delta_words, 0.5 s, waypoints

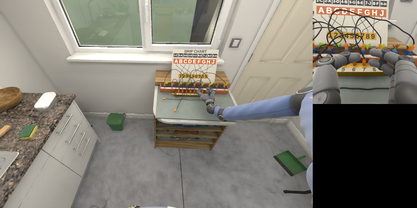R 414 768 890, 8 16 98, 100 2 -8, 21, tips 0 -22 158, 15 21 160, -15 21 160. Base. Camera 1712, 0 73 68, 100 0 0

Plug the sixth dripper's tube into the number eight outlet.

R left 79 up 26 near 56 tipnear 20 ccw 1 tipleft 11 close 1t500499500i500500500m500501500 B500500500
